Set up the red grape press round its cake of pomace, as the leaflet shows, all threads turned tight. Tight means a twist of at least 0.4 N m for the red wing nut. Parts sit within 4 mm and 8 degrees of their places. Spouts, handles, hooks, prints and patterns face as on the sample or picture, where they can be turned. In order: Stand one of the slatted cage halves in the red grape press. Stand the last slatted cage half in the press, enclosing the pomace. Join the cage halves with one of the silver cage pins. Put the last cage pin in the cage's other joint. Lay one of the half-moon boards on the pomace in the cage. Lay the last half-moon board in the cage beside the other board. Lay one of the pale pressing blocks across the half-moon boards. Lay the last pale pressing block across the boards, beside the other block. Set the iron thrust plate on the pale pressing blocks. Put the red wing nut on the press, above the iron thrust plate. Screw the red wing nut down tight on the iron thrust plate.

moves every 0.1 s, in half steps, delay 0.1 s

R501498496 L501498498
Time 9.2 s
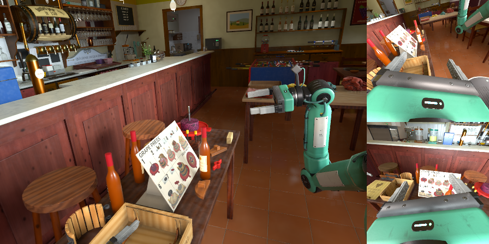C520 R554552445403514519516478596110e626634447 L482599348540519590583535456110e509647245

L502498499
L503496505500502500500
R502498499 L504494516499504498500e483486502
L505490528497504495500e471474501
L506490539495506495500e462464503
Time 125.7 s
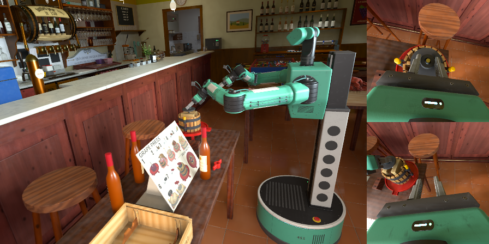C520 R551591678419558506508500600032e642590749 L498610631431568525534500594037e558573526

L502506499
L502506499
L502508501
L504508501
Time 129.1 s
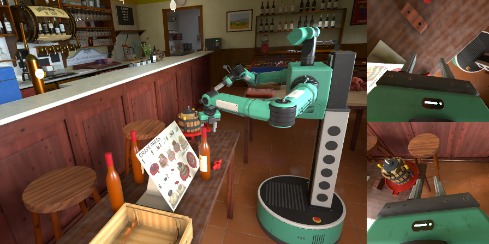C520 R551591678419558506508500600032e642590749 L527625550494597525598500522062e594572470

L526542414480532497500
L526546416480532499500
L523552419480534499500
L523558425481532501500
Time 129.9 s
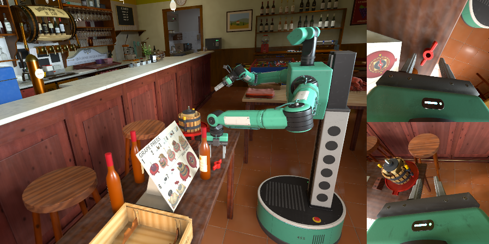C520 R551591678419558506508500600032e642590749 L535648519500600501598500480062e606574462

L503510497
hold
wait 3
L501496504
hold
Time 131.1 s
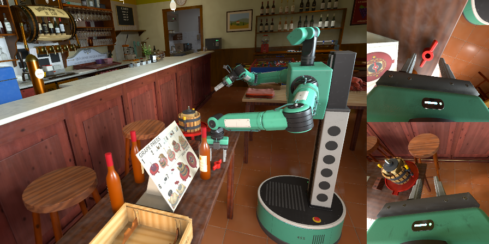C520 R551591678419558506508500600032e642590749 L535652519500600500598500479062e606575462

L502532501500504500500
L502528499
L502520501
hold
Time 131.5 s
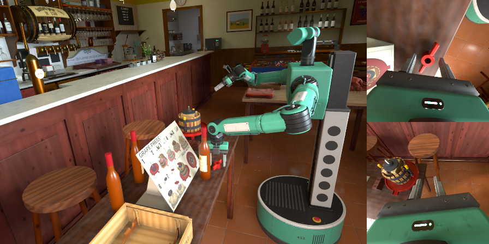C520 R550591678419558506508500600032e642590749 L535658518501600500597500477062e605576463

L502502501
L502498501
L502498501500500500460
L502496501500500500460
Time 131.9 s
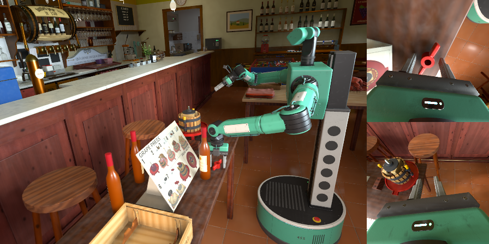C520 R551591678419558506508500600032e642590749 L535660518500600500597500477062e605576463

L501496502499500502460
L501498502499500502462
hold
L502498501
hold
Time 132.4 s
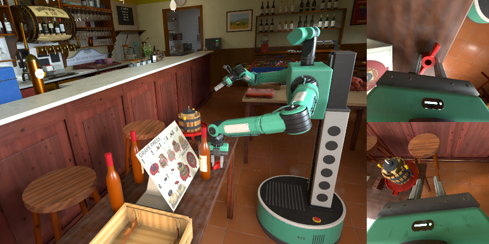C520 R551591678419558506508500600032e642590749 L535659519500600500597500477033e605576463

hold
L500476508
L497454520500498500500
L489434543500496500500e476490512
L481428565500494500500e456492528
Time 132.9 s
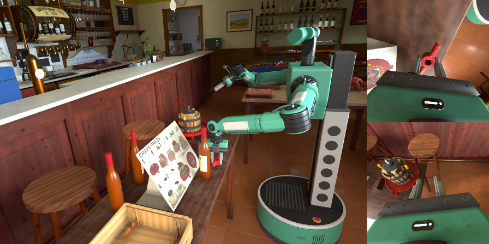C520 R550591678419558506508500600032e642590749 L534654521500600500597500478033e605576463

L475430582500490500500e445494535
L475436587500490500500e439494542
L475440589500490500500
L474440590500490500500
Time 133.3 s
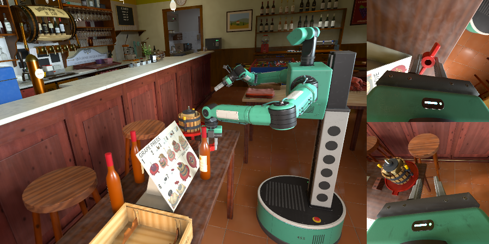C520 R550591678419558506508500600032e642590749 L529640538500600500599500484033e595574470

L474442592500488500500
L474444592500488500500
L472446592500490500500
L472448592499490502500
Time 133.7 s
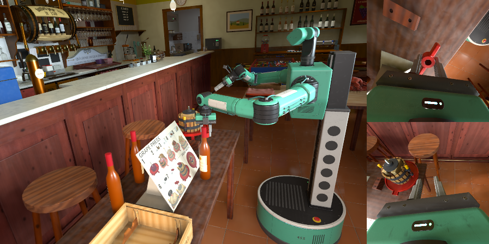C520 R550591678419558506508500600032e642590749 L523629557501600500600499492033e582572481

L474450592501490502500
Re500500500 L473448594502488501500e446478579
L473450594500488500500e449474584
L471452596500490500500
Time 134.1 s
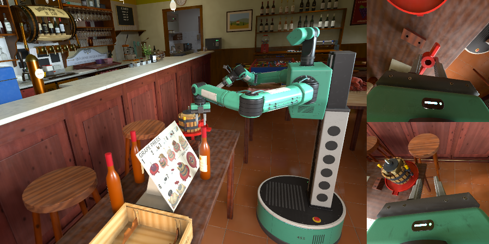C520 R551591678419558506508500600032e642590749 L517619576501600500600499500033e570569496

L473456594500490500500
L472454594499490502500
L472456594499490502500
L473456596499488502500
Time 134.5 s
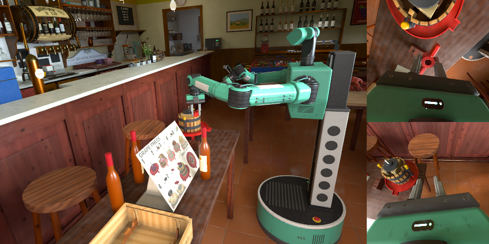C520 R550591678419558506508500600032e642590749 L511610596500600499600500508033e562564515

L473460596502488501500
L471464596502490501500
L471470596499490502500
L473476594499492502500
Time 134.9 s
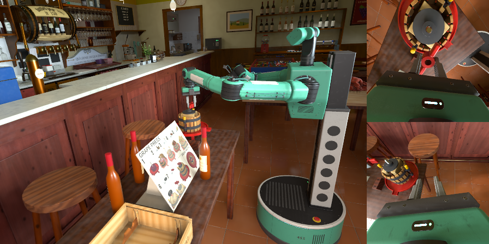C520 R551591678419558506508500600032e642590749 L504603616501600500599499516033e557560537

L479494573501494502500
L486508548
L493512521
L499504504500500500500
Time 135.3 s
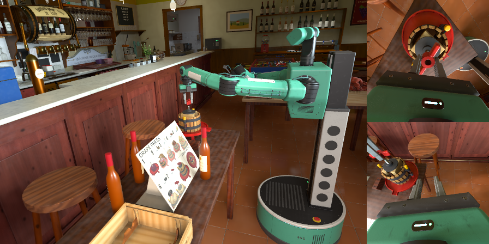C520 R551591679419558506508500600032e642590749 L500602630500600500598500520033e556559555

hold
hold
L502496499
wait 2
L503496497
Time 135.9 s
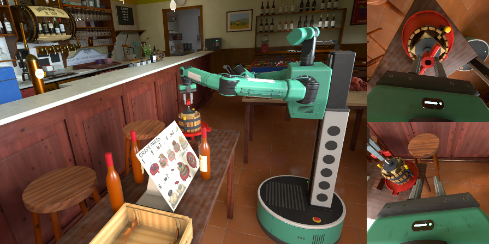C520 R551591679419558506508500600032e642590749 L500603631500600500598500520033e556559557

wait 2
L502498499
hold
L503500497
L503500495498502499500
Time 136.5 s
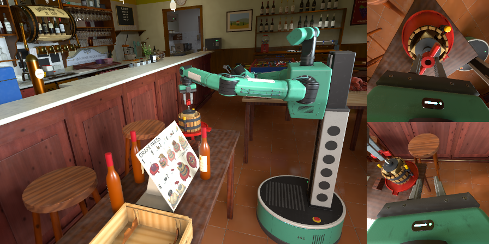C520 R551591679419558506508500600032e642590749 L500603630500600500598500520033e556559557

L504502493
L505506497
L503508497
L502508499
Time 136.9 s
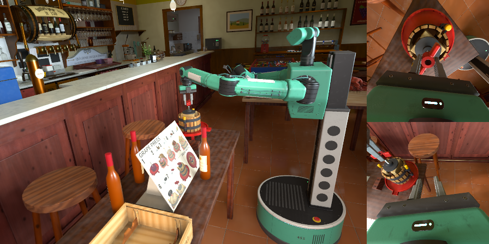C520 R551591679419558506508500600032e642590749 L500604630501600499598500519033e556560556

L502508499
L502508499
L502508499
L502508499
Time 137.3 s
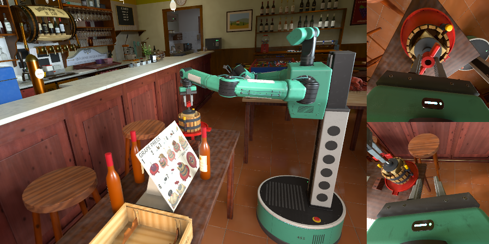C520 R551591679419558506508500600032e642590749 L500606630501600499598500519033e556561556

L502510499
L502510499
L502508499
L502506501
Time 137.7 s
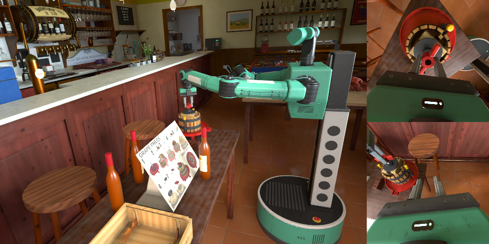C520 R551591678419558506508500600032e642590749 L500609629501600498598499519033e556562556

L502496499
hold
hold
hold
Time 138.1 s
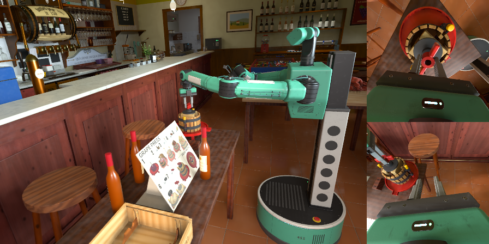C520 R551591679419558506508500600032e642590749 L500609629501600499598499519032e556562555

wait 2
L502498501502546501500
L502500501502592501500
L502500501502612501500
L502500501502614499500
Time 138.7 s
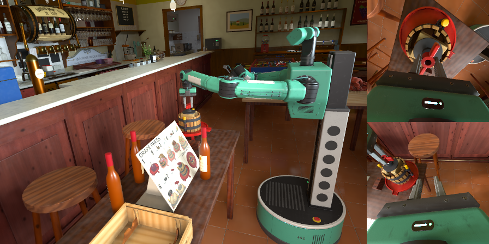C520 R551591678419558506508500600032e642590749 L500609629500600498599499487032e556562555

L504500501502614499500
L504500499502612499500
L504500499502614499500
L504500499503614497500
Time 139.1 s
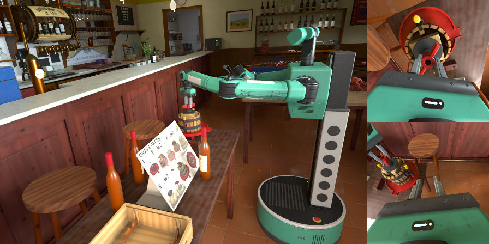C520 R550591679419558506508500600032e642590749 L500609630499600499550499413032e556563555

L506500500501614496500
L507502498501606496540
L507500498501568496540
L505500497501528498540
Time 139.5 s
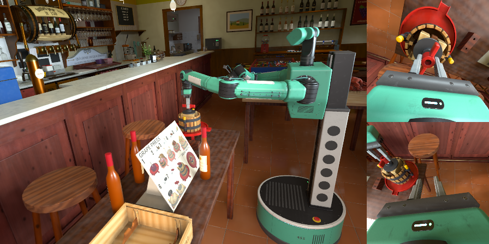C520 R551591679419558506508500600032e642590749 L500609630499600499482499402038e556563555

L502498499501504498536
hold
hold
L504498493
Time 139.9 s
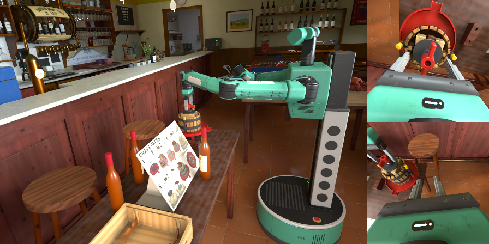C520 R551591679419558506508500600032e642590749 L500610630501600499470500405096e556563555

L519498468
L530498440
L529498429
L518498432
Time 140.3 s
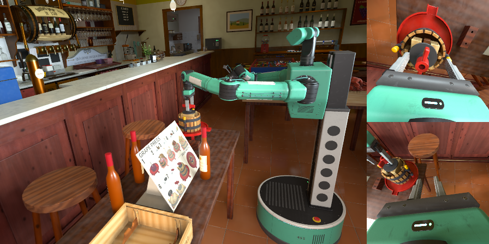C520 R551591679419558506508500600032e642590749 L504610622500600499471499404096e556564543

L499500442
L481500447
L463500457
L450500470
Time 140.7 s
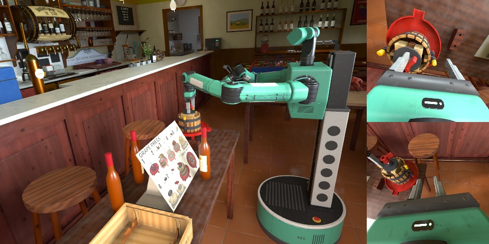C520 R551591679419558506508500600032e642590749 L502610610501600499470500404096e556564535

L444500494
L445498513
L454498534
L469498548
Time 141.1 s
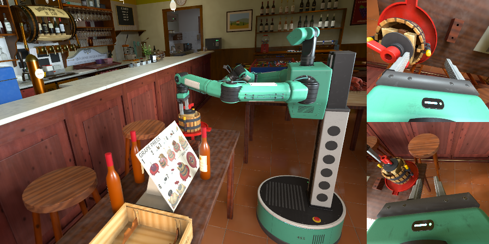C520 R551591678419558506508500600032e642590749 L492610609501600499470500404096e556564542

L489498557
L508498558499500502500
L528498553
L545498541
